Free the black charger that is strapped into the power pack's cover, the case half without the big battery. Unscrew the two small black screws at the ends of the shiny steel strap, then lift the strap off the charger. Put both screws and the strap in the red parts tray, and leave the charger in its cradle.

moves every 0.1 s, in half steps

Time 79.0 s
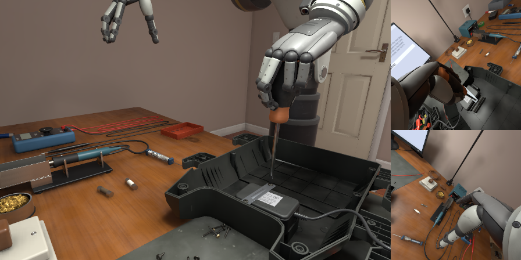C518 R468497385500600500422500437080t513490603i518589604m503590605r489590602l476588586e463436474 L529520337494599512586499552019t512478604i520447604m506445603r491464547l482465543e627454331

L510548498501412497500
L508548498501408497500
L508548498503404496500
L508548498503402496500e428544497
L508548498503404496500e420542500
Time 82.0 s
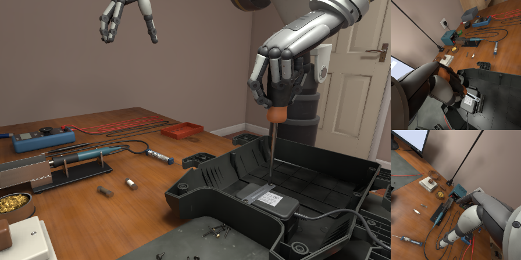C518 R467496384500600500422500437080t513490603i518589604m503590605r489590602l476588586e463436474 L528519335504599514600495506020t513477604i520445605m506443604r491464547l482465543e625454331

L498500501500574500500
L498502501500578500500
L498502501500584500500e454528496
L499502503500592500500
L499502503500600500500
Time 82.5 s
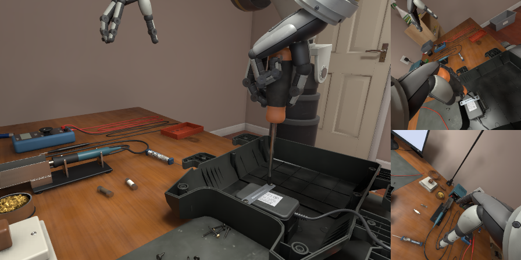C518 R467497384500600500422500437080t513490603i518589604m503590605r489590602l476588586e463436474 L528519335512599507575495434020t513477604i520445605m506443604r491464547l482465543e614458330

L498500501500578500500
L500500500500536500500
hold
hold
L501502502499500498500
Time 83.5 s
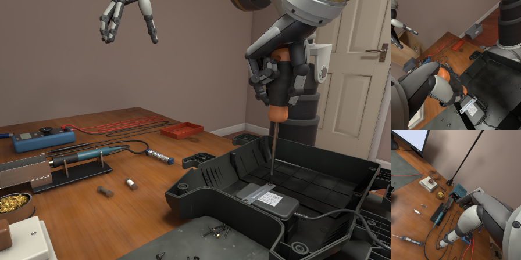C518 R467497385500600500422500437080t513490603i518589604m503590605r489590602l476588586e463436474 L529519337514599503555495417020t512477604i520445605m505443604r491464547l482465543e608460330

L500508500
L503514501
L504522500
L506532499
L509544500502494499500t503479493m500506498
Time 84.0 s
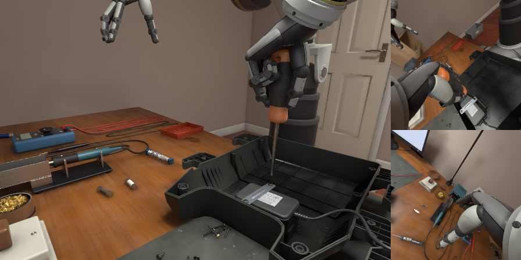C518 R468496385500600500422500437080t513490603i518589604m503590605r489590602l476588586e463436474 L529520337513599503556495417019t512477604i520446604m505444603r491464547l482465543e608461330

L509548500501462497500e530506503
L510550498501426497500e557500504
L509550496501408497500e567498506
L510550498503406496500e559498507
L510550498504416498500
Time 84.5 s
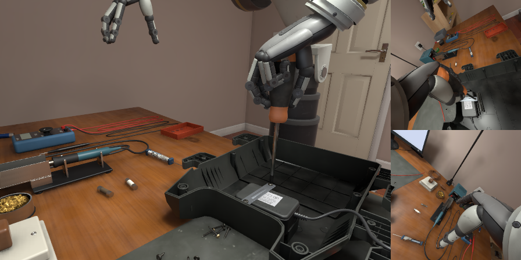C518 R468497385500600500422500437080t513490603i518589604m503590605r489590602l476588586e463436474 L529520337507599510596496473019t512477604i520447604m505444603r491464547l482465543e621457330

L511550499504426498500
L511550499503428496500
L509550500503428496500
L509550500501430497500
L511550499501426497500
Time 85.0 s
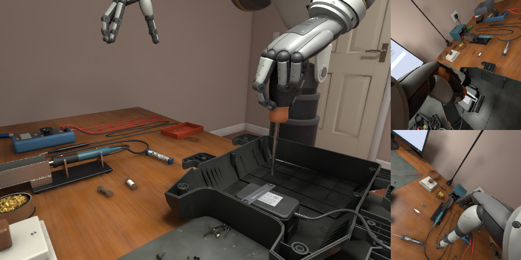C518 R468497385500600500422500437080t513490603i518589604m503590605r489590602l476588586e463436474 L529520337498599513593497537019t512478604i520447604m505445603r491464547l482465543e627457332

L512550497504418498500
L510550498504410498500
L510550498503406496500
L508550498501404497500
L508550498501402497500
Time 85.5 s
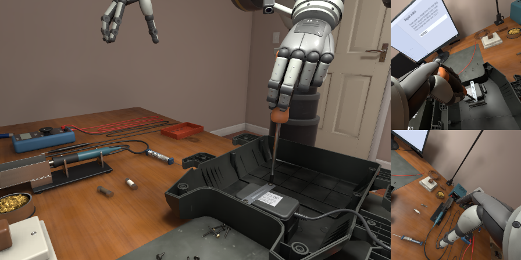C518 R468496385500600500422500437080t513490603i518589604m503590605r489590602l476588586e463436474 L529520336487599508536497593019t512478604i520447604m505445603r491464547l482465543e621464332

L509550500503402496500e427550504
L509550500503402496500e422548508
L507550501500402496500e423552515
L507550501500404496500e425556520
L505550502502422495500e443548520
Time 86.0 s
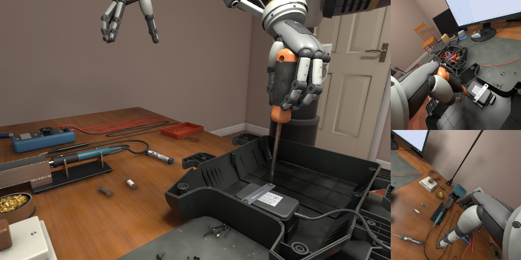C518 R468496385500600500422500437080t513490603i518589604m503590605r489590602l476588586e463436474 L530520336483599498458495591019t512478604i520447604m505445603r491464547l482465543e602473333

L504550500502458495500
hold
hold
hold
L499524498502494495500e486492498
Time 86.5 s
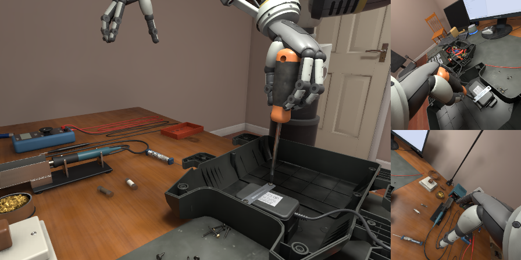C518 R468496385500600500422500437080t513490603i518589604m503590605r489590602l476588586e463436474 L530520336484599496442494581019t512478604i520447604m505445603r491464547l482465543e598475334

L494500496502490495500e477466489
L493496494500492496500
L497496499499504498500e496482495
L500496500498544501500e525474492
L498498496498584501500t502480493m500508497
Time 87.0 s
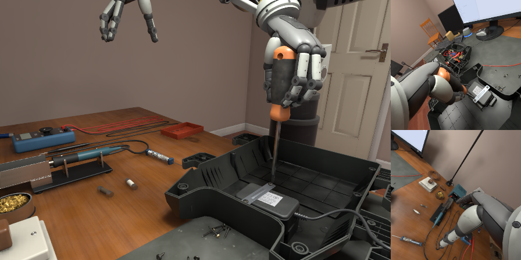C518 R467496385500600500422500437080t513490603i518589604m503590605r489590602l476588586e463435474 L529518335485599499458495591020t513476604i520445605m505443604r491464547l482465543e598468332

L497502495499602498500
L496502497501606497500
L496502500502608499500e583464498
L497502499501608502500
L496502497500606500500
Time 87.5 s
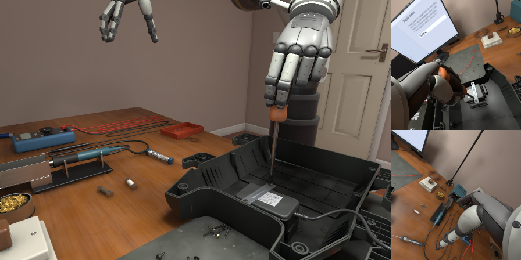C518 R467496385500600500422500437080t513490603i518589604m503590605r489590602l476588586e463435474 L528519335492599511553495585020t512477604i520445605m505443604r491464547l482465543e619460331

L497504499502602499500
L496502497503592501500e529470501
L496500497501580502500
L497498499500574500500
L497500499502572499500
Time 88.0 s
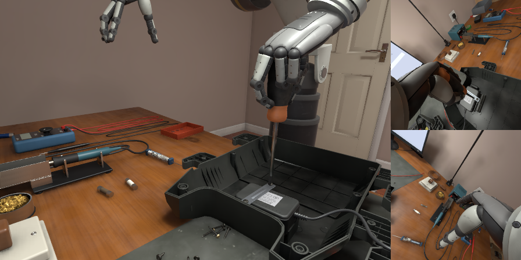C518 R467496385500600500422500437080t513490603i518589604m503590605r489590602l476588586e463436474 L528518335503599513598494521020t512477604i520445605m505443604r491464547l482465543e625454331

L497500499501572502500
L497502499500574500500
L498502501500578500500
L498500501500584500500
L500502500500592500500
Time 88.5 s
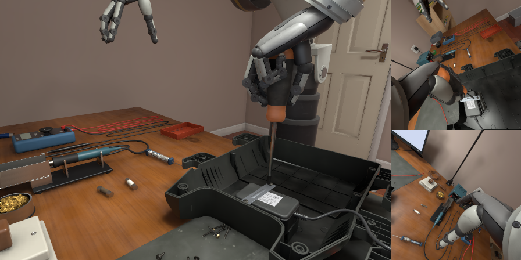C518 R467496385500600500422500437080t513490603i518589604m503590605r489590602l476588586e463436474 L528519335511599508587494450020t512477604i520445605m505443604r491464547l482465543e618456330

L500502500502600499500
L501502502502582499500
L499500503500540500500
hold
L502500499
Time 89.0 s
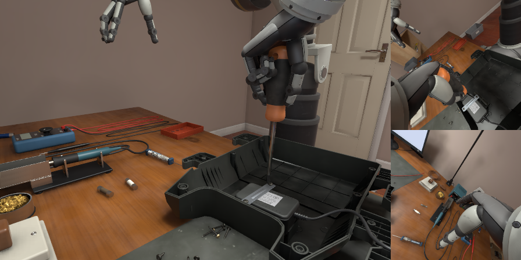C518 R467496385500600500422500437080t513490603i518589604m503590605r489590602l476588586e463436474 L528518335514599503556495417020t512477604i520445605m505443604r491464547l482465543e606459329

hold
L499502498
L500500500
L506500508
L511500515500502500500
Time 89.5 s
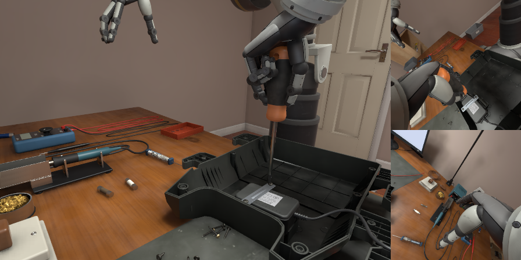C518 R467497384500600500422500437080t513490603i518589604m503590605r489590602l476588586e463436474 L528519335514599503556494417020t512477604i520445605m505443604r491464547l482465543e607459329

L509502509
L504504503
L500506500
L500508500
L500512500
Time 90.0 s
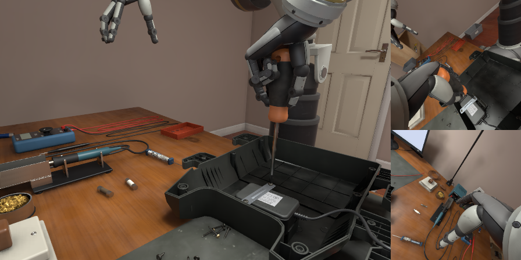C518 R467497385500600500422500437080t513490603i518589604m503590605r489590602l476588586e463436474 L529519337514599503555495417020t513477604i520445605m505443604r491464547l482465543e608459329

L504522500
L507532501e500504500
L510544502499494498500
L511548499501460497500
L510550498501426497500
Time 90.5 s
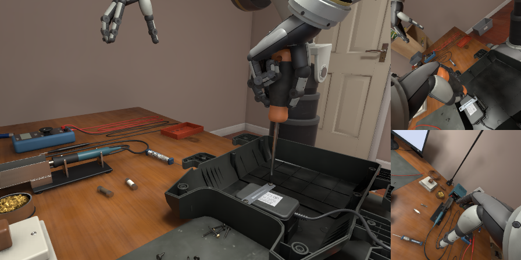C518 R468497385500600500422500437080t513490603i518589604m503590605r489590602l476588586e463436474 L529520337512599505571495430019t512477604i520446604m505444603r491464547l482465543e611458329

L512550497501410497500
L510550498503408496500
L510550498503416496500e545494507
L511550499503426496500e531494505
L512550501504430498500e525506506
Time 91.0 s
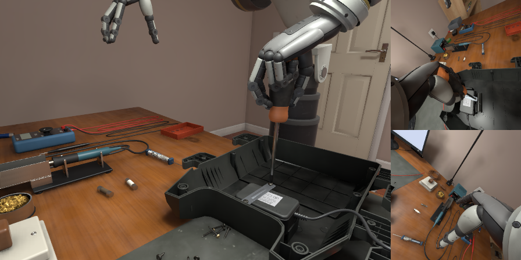C518 R468497385500600500422500437080t513490603i518589604m503590605r489590602l476588586e463436474 L529520337504599512600496498019t512477604i520446604m506444603r491464547l482465543e624455331

L511550499501430497500e521518508
L511550499501430497500
L511550499503426496500
L511550499503418496500
L510550498503412496500
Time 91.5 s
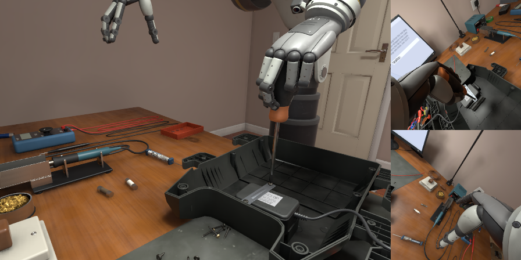C518 R468497385500600500422500437080t513490603i518589604m503590605r489590602l476588586e463436474 L529520337495599513579496562019t512478604i520447604m505445603r491464547l482465543e626458332

L510550498503406496500
L510550498503402496500e445542497
L509550500501402497500e433544499
L509550500501404497500e426548502
L509550500502404495500e424552507
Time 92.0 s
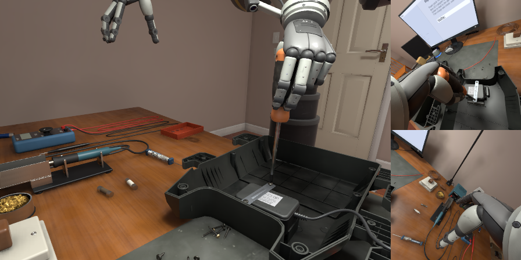C518 R468496385500600500422500437080t513490603i518589604m503590605r489590602l476588586e463436474 L529520336484599505503496600019t512478604i520447604m505445603r491464547l482465543e613465331

L507550501502402495500e422552513
L507550501502402495500e425552518
L507550501502418495500e441548519
L505550502502456495500
L505550502500486496500
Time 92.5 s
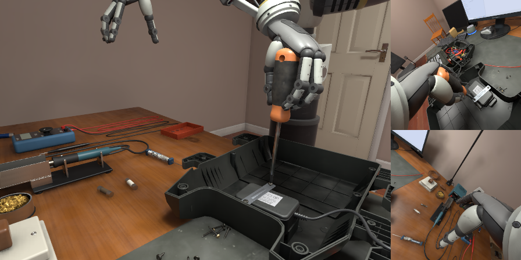C518 R468496385500600500422500437080t513490603i518589604m503590605r489590602l476588586e463436474 L530520336484599496443494582019t511478604i520447604m505445603r491464547l482465543e598473333

hold
hold
L499524498502494495500
L497500495503490496500e488492497
L496496495502492499500
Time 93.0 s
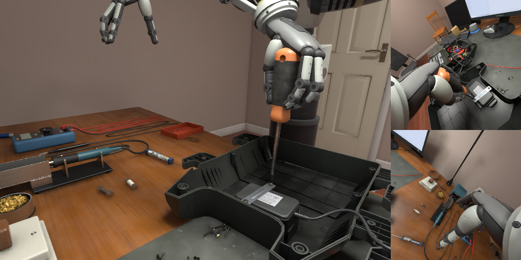C518 R467497384500600500422500437080t513490603i518589604m503590605r489590602l476588586e463436474 L529519335485599497440493580020t512477604i520446604m505444604r491464547l482465543e597472333

L499496498500504500500
L498496501499544498500e525474492
L496500497499584498500
L497502495500602500500
L498504496500606500500
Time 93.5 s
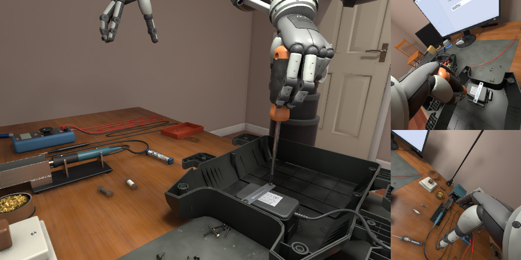C518 R467496384500600500422500437080t513490603i518589604m503590605r489590602l476588586e463435474 L528518335486599506496494600020t512477604i520446605m505444604r491464547l482465543e607466331

L496502497500608500500e581464497
L497502499502608499500
L497500499502606499500
L496500497500604500500e546468504
L496500497501594502500
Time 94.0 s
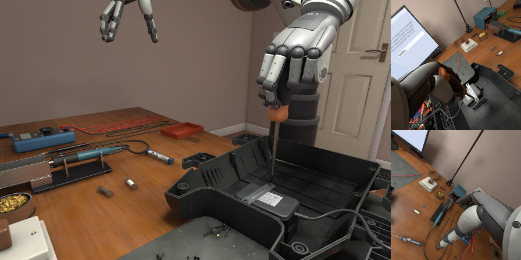C518 R467496385500600500422500437080t513490603i518589604m503590605r489590602l476588586e463436474 L528518335498599514581493558020t512477604i520445605m505444604r491464547l482465543e624458331

L496500497501584502500
L497502499500578500500
L497502499500574500500
L497502499502574499500
L497502499502576499500
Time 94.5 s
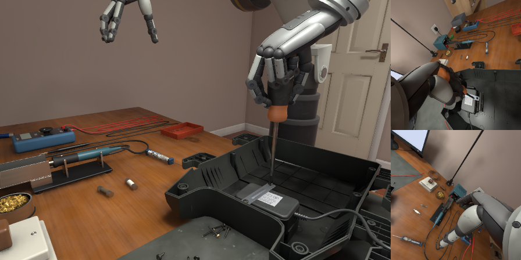C518 R467496385500600500422500437080t513490603i518589604m503590605r489590602l476588586e463436474 L528518335508599513599493490020t512477604i520445605m505443604r491464547l482465543e623455331

L498500501500582500500
L499502503500590500500
L498500501500598500500
L500502500500598500500
L500502500500566500500e446504499
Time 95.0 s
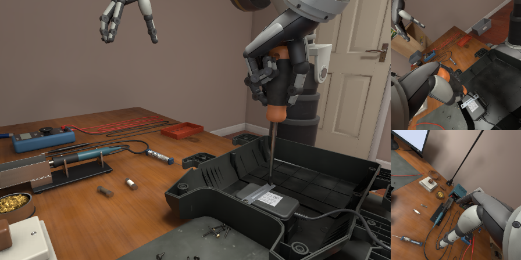C518 R467497384500600500422500437080t513490603i518589604m503590605r489590602l476588586e463436474 L528519335515599503560493420020t512477604i520445605m505443604r491464547l482465543e609460329

L500500500500526500500
hold
hold
L505502511
L509502520
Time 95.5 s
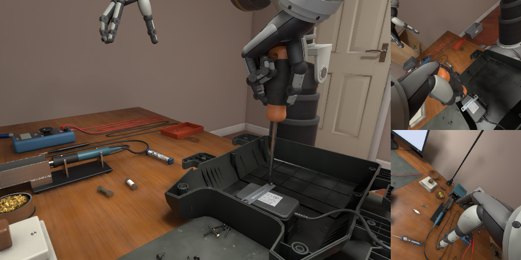C518 R467497384500600500422500437080t513490603i518589604m503590605r489590602l476588586e463436474 L528519336515599502555493417020t512477604i520445605m505443604r491464547l482465543e606459329

L510502515
L503504505
L500506500
L499508498
L502512499
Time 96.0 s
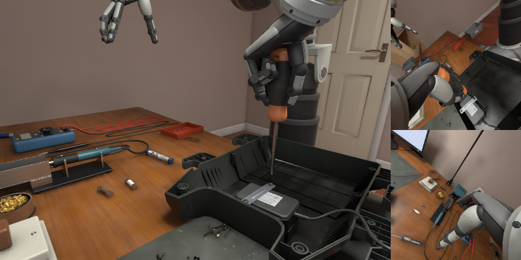C518 R467496385500600500422500437080t513490603i518589604m503590605r489590602l476588586e463436474 L529519337515599502555493417020t512477604i520445605m505444604r491464547l482465543e608460329

L504522503
L505534502
L509544500501494497500
L511548499501462497500
L510550498501428497500
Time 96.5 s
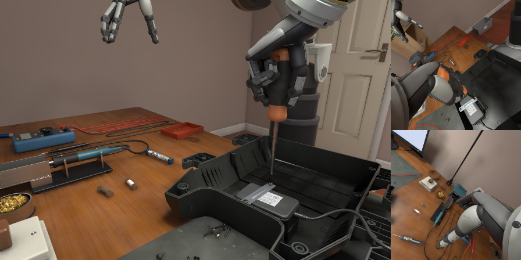C518 R468497385500600500422500437080t513490603i518589604m503590605r489590602l476588586e463436474 L529520338513599504571493429019t512477604i520446604m505444603r491464547l482465543e611460330

L509550496503410496500e562498504
L509550496503408496500e556494506
L509550496503414496500e545496507
L512550497504422498500
L513550498504426498500
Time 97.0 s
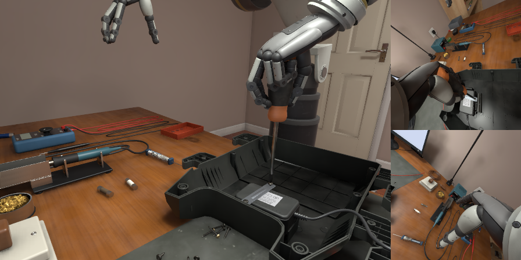C518 R468497385500600500422500437080t513490603i518589604m503590605r489590602l476588586e463436474 L528520337505599513600495500019t512478604i520447604m505445603r491464547l482465543e624456331

L511550499503428496500
L511550499503428496500
L513550498503422496500
L512550497503416496500
L512550497503410496500
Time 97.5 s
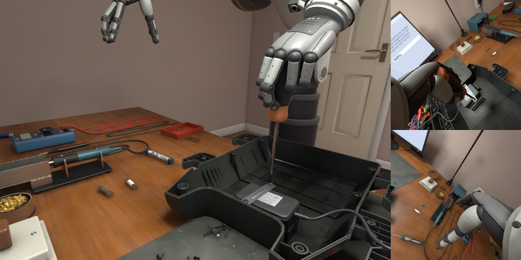C518 R468497385500600500422500437080t513490603i518589604m503590605r489590602l476588586e463436474 L529520337494599514576495565019t512477604i520447604m505444603r491464547l482465543e626458332

L510550498503406496500
L511550499501404497500
L511550499503404496500
L511550499503402496500
L510550502502402495500e424548507
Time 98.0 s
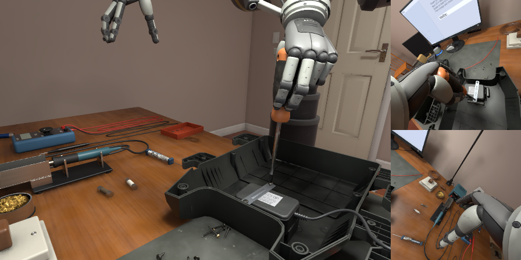C518 R468496385500600500422500437080t513490603i518589604m503590605r489590602l476588586e463436474 L529520336483598506499494600019t512478604i520447604m505445603r491464547l482465543e614467332

L510550502502404495500e424546512
L508550503502406495500e428550517
L508550503502428495500
L505550502501466493500
hold
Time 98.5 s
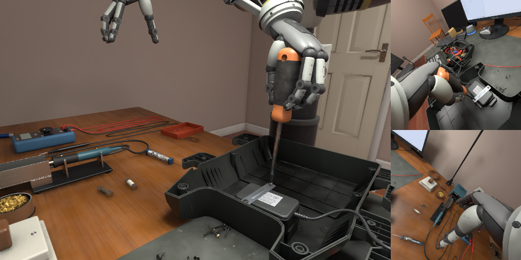C518 R468496385500600500422500437080t513490603i518589604m503590605r489590602l476588586e463436474 L530520336483598497445493583019t512478604i520447604m505445603r491464547l482465543e600474333

hold
L503546501502498495500
L497524499502494495500
L493502499501490493500e477484498
L495496498
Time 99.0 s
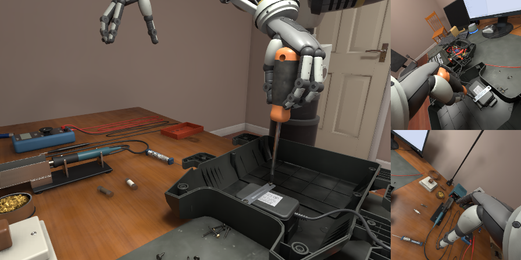C518 R467497385500600500422500437080t513490603i518589604m503590605r489590602l476588586e463436474 L529519336485599497442493581020t512478604i520446604m505444603r491464547l482465543e597473333

L497496499497504499500
L500496500498542501500e524476491
L498498496500582500500
L497502495501602497500
L496502497499606498500
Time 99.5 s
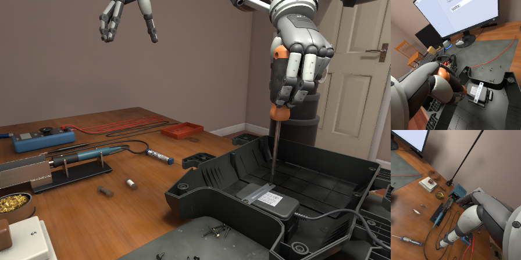C518 R467496384500600500422500437080t513490603i518589604m503590605r489590602l476588586e463436474 L528518335487599505498495600020t512477604i520446604m505444604r491464547l482465543e607466331

L497502499500608500500e586464499
L497502499502608499500
L497502499502606499500
L497502499503604501500e546468504
L496500497501592502500
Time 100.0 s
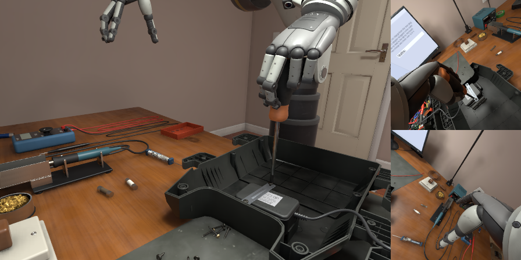C518 R467496385500600500422500437080t513490603i518589604m503590605r489590602l476588586e463436474 L528518335498599514582494557020t512477604i520446604m505444604r491464547l482465543e625457331

L496498497501580502500
L497502499502574499500
L498502496500574500500
L499500498500574500500
L497500499500576500500e471500494
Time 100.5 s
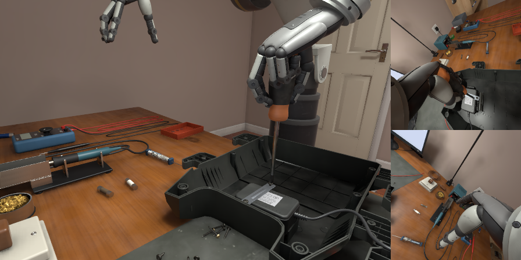C518 R467496385500600500422500437080t513490603i518589604m503590605r489590602l476588586e463436474 L528518335508599512599493491020t512477604i520446604m505444604r491464547l482465543e624455331

L498502501500582500500
L498502501500588500500
L498502501502596499500
L498502501502600499500
L500500500500570500500
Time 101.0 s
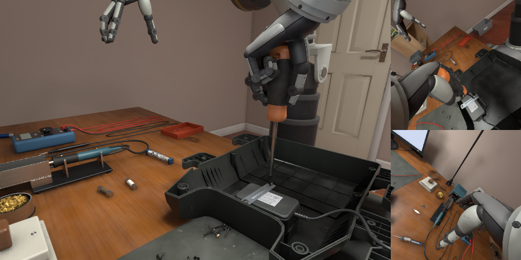C518 R467497384500600500422500437080t513490603i518589604m503590605r489590602l476588586e463436474 L528518335515599504560494420020t512477604i520446604m505444604r491464547l482465543e609459329

L500500500500528500500
hold
hold
L504502509
L508500516
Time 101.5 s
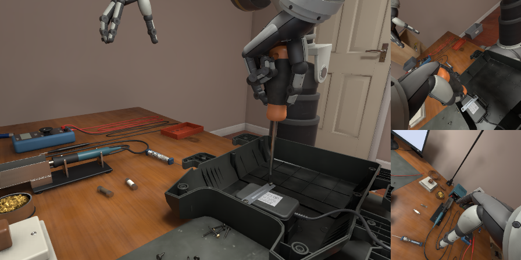C518 R467497384500600500422500437080t513490603i518589604m503590605r489590602l476588586e463436474 L528518336515599503555494417020t512477604i520446604m505444604r491464547l482465543e606459329

L508502512
L503504505
L500506500
L500508500
L501512502
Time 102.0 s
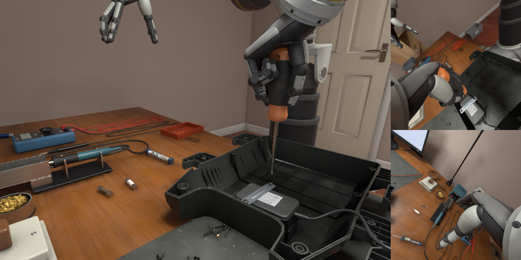C518 R467497385500600500422500437080t513490603i518589604m503590605r489590602l476588586e463436474 L529519337515599503556494417020t512477604i520446604m505444604r491464547l482465543e608460330

L504522503
L507532501
L509544500500494500500
L509548500501462497500
L510550498503428496500e555502503
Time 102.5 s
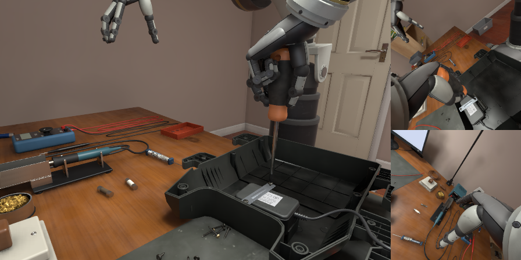C518 R468497385500600500422500437080t513490603i518589604m503590605r489590602l476588586e463436474 L529520338513599504571494429019t512478604i520447604m505445603r491464547l482465543e611460330

L509550496503412496500
L510550498503408496500
L511550499502416499500
L513550498502426499500
L513550498503428496500
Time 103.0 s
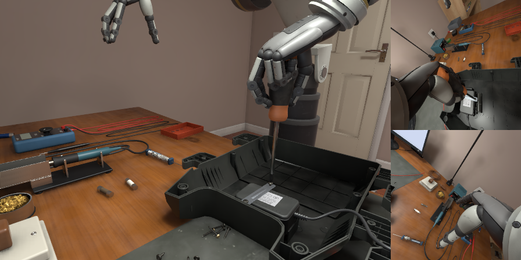C518 R468497385500600500422500437080t513490603i518589604m503590605r489590602l476588586e463436474 L529520337505599512600495498019t512478604i520447604m505445603r491464547l482465543e624456331

L511550499503428496500
L511550499503428496500
L513550498503424496500
L512550497504416498500
L510550498504410498500
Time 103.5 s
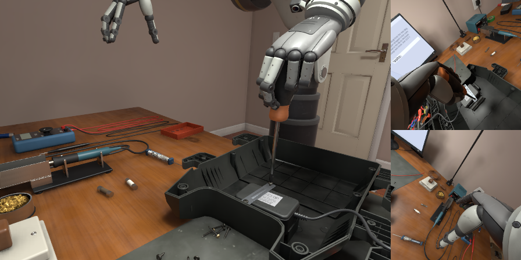C518 R468497385500600500422500437080t513490603i518589604m503590605r489590602l476588586e463436474 L529519337494599513577496563019t512478604i520447604m505445603r491464547l482465543e627458332

L510550498503406496500
L509550500503406496500
L509550500503404496500e436546500
L509550500503404496500e428546503
L509550500502404495500e424550507
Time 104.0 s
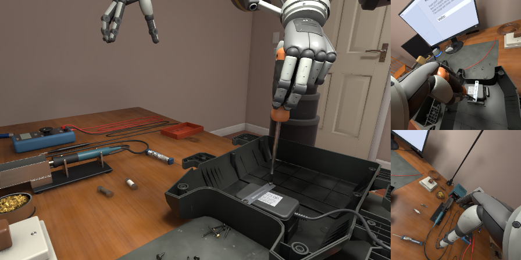C518 R468496385500600500422500437080t513490603i518589604m503590605r489590602l476588586e463436474 L529519336484599506503495600019t511478604i520447604m505445603r491464547l482465543e614466331

L508550503502404495500e425552514
L508550503502404495500e426552517
L508550503502426495500
L505550502500462496500
hold
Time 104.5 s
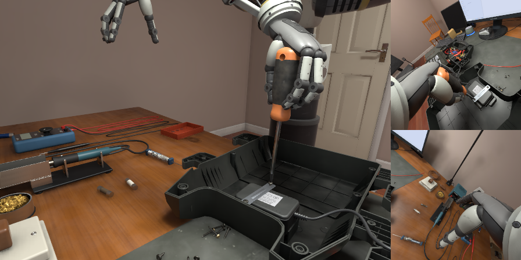C518 R468496385500600500422500437080t513490603i518589604m503590605r489590602l476588586e463436474 L530519336483598496446494584019t512478604i520447604m505445603r491464547l482465543e599474333

L504550500502498495500
hold
L501536497502496495500
L498510496502492495500e487498500
L496498495502490495500e483484497
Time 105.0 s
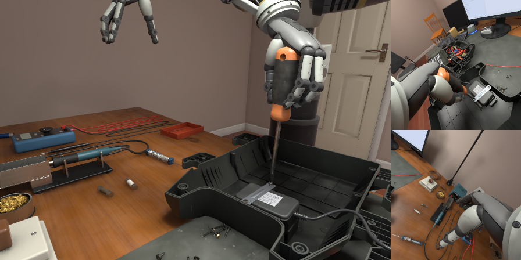C518 R467497385500600500422500437080t513490603i518589604m503590605r489590602l476588586e463436474 L529519336485599497443494582020t512478604i520446604m505444603r491464547l482465543e598473333

L496496497
L497494499498522501500
L497498499500566500500e543472488
L497502495499594498500
L498504496500604500500
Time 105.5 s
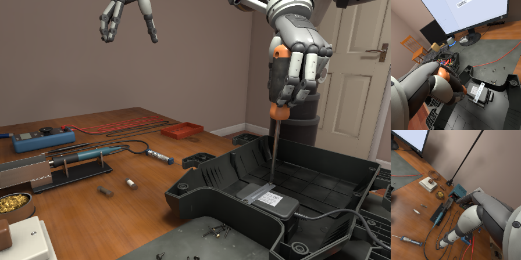C518 R467496384500600500422500437080t513490603i518589604m503590605r489590602l476588586e463436474 L528518335486599504489495599020t512477604i520446604m505444604r491464547l482465543e605467331

L497502499500606500500e585464497
L497502499500608500500
L496502497502606499500
L498502496502606499500
L496500497501600502500e537466502
